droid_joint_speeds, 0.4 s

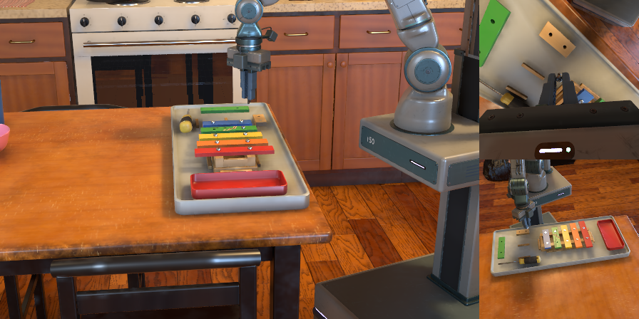R joints 36 20 9 111 -4 49 -51, 460 -221 114, 1 0 -100, -43 90 0, 10. Torso joints 405. Camera 1243 1421 630, -39 -85 -36, -91 42 -1

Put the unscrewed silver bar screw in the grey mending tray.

[-0.14, -0.06, -0.45, 0.18, 0.18, -0.13, 1.56, 1.00, 0.000]
